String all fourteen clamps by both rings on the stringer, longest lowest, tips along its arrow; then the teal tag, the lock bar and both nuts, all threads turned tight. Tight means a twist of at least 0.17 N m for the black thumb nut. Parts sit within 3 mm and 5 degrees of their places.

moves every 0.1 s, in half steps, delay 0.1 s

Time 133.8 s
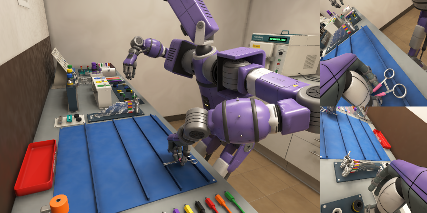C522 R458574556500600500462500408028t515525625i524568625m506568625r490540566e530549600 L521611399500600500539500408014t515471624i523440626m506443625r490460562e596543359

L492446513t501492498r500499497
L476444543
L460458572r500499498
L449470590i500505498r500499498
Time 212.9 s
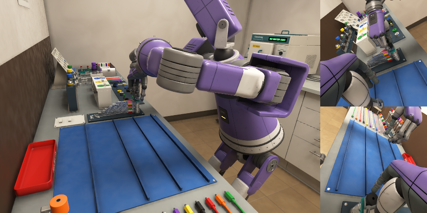C522 R472588509500600500502500400016t515524624i516567625m506543573r490540565e532561558 L479572457500600500561500421031t515476625i524430626m507430626r490459566e512524365

R500500500500460500500m500500502
R500500500500460500500
R500500500499460498500
R500500500500460500500
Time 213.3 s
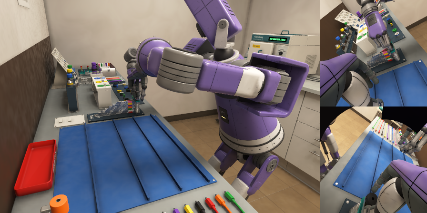C522 R472588509500600500530500405018t515524624i515570625m506543574r490540566e526556558 L479572457500600500561500421031t515476625i524430626m507430626r490459566e512524365

R500500500500474500500
hold
hold
R498500501t500502500i500499500
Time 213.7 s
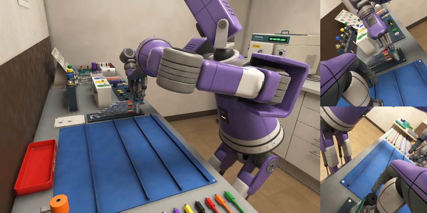C522 R472588509500600500548500412018t515524624i515570625m506543574r490540566e522552557 L479572457500600500561500421031t515476625i524430626m507430626r490459566e512524365

Rt500505500i500496500
R498500501
Rt500504500i500496500
Rt500504500i500496500
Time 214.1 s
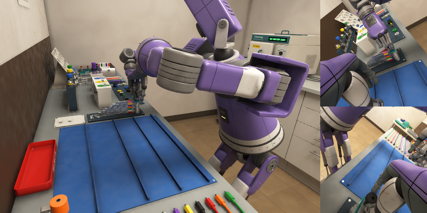C522 R472588509500600500548500412012t515528624i516567625m506543574r490540566e522552557 L479572457500600500561500421031t515476625i524430626m507430626r490459566e512524365

Rt500499500i500496500
Rt500506499i500494499
Rt502521493i503480493m500500497r500500498
Rt504535485i506468485r500500497
Rt504538481i507465481m500500497r500500497
Rt504538482i507464481m500500497r500500497
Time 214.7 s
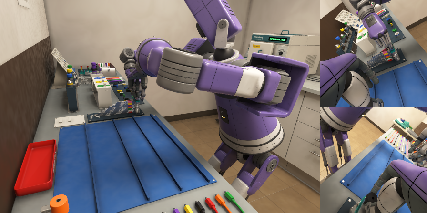C522 R472588509500600500548500412008t516530624i515564625m506543572r490540565e522552557 L479572457500600500561500421031t515476625i524430626m507430626r490459566e512524365

Rm500500497r500500497
Rm500500497r500500497
Rm500500497r500500497
R497500499500504500500
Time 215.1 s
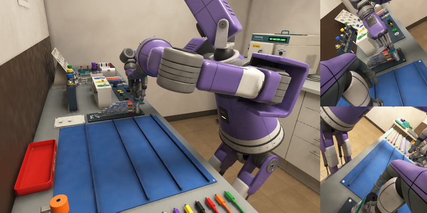C522 R472588509500600500548500412007t515531624i516563625m506544568r490540561e522552557 L479572457500600500561500421031t515476625i524430626m507430626r490459566e512524365

R497500499500524500500m500500497r500501497
R497500499500546500500
R497500499501560502500
R497500499500560500500t506535484i506467484m500501498r500501499e547530504
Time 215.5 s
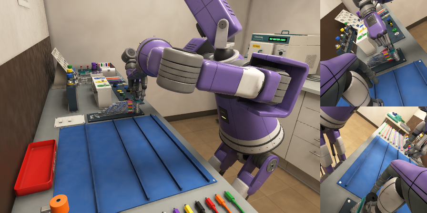C522 R472588509500600500533500405007t514531624i516563625m506544565r490541557e525556558 L479572457500600500561500421031t515476625i524430626m507430626r490459566e512524365

R497500499500562500500t508536483i506466483
R496500499500562500500t510538482i506465482r500501499
R496498499501562502500t511538482r500502499
R496498501501562502500
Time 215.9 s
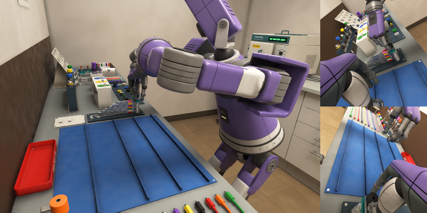C522 R472588509501600500490500400007t510531624i516563625m506545563r490542556e535562558 L479572457500600500561500421031t515476625i524430626m507430626r490459566e512524365

R496500501501562502500t513538481
R494500502500560500500
R494498502500548500500
R494498502501532502500t516538481
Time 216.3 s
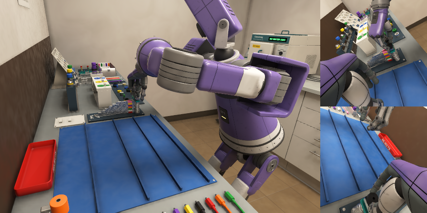C522 R472588509501600500450500414007t508531623i517562625m506545563r490544555e544567557 L479572457500600500561500421031t515476625i524430626m507430626r490459566e512524365

R495500504501524502500
R495500504501522502500
R495498504501522502500t518539480e511496501
R495498504500522500500
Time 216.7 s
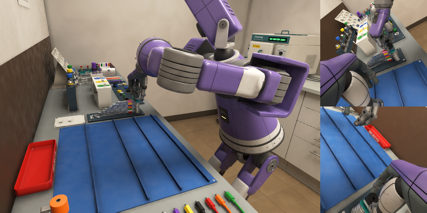C522 R472588508500600500434500425007t508531623i517562625m506545563r490544555e547569557 L479572457500600500561500421031t515476625i524430626m507430626r490459566e512524365

R498502501500492500500
Rt519539480
hold
hold
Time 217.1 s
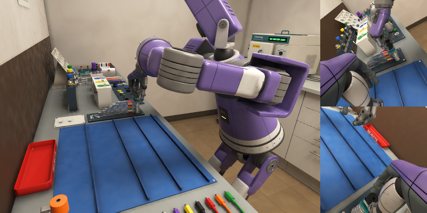C522 R472588508500600499434500425007t509531624i517562625m506545563r490544555e547568557 L479572457500600500561500421031t515476625i524430626m507430626r490459566e512524365

Rt519539480i506467483
Rt511521493i502482493
Rt499500500i501500500
Rt500499500i501501500
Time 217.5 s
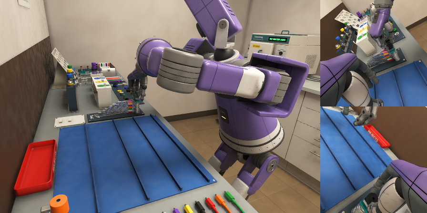C522 R472588508500600500435500424008t510530624i517562625m506545563r490544555e547568557 L479572457500600500561500421031t515476625i524430626m507430626r490459566e512524365

Rt500499500i499502500
Rt501499500i499502500
Rt501498500i500502500
Rt503493500i499507500m500499504r500498504
Rt505494500m500500506r500497506
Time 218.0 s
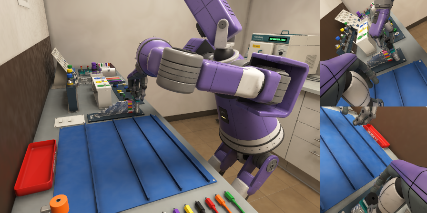C522 R472588508500600500434500425013t509527624i517565625m506545563r490544555e547568557 L479572457500600500561500421031t515476625i524430626m507430626r490459566e512524365

Rt504497500i498504500m500500506r500497507
Rt503500500i499500500m500500506r500499506
Rm500499505r500500504
Rm500500502
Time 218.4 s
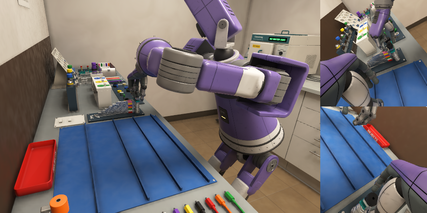C522 R472588508500600500434500425020t514522624i516571625m506544570r490540563e547568557 L479572457500600500561500421031t515476625i524430626m507430626r490459566e512524365

Rm500500502r500500501
Rr500500501
hold
R501488502500498500500
R499468504500494500500
